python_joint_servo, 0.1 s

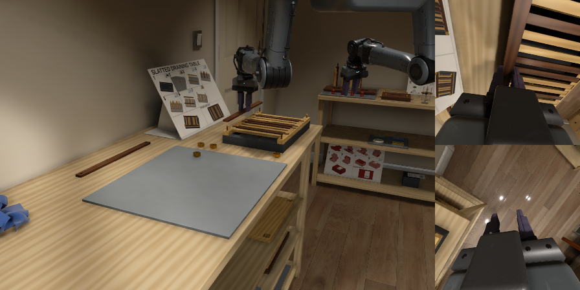R joints -14 8 10 114 -4 -83 3, 409 -378 144, 29 -20 -93, -11 -98 18, 40. L joints 7 -3 -13 89 -8 -96 -30, 462 125 102, 1 -1 -100, -79 -61 0, 21. Torso joints 668. Base. Camera -882 873 469, 86 -40 -32, -42 -91 0
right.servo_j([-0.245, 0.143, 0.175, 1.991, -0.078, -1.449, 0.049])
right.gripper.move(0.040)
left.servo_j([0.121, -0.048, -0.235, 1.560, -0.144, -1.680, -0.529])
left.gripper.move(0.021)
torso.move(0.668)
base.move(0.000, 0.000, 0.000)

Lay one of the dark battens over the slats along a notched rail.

right.servo_j([-0.243, 0.141, 0.176, 1.991, -0.079, -1.450, 0.048])
left.servo_j([0.128, -0.052, -0.235, 1.530, -0.143, -1.661, -0.529])
left.gripper.move(0.000)
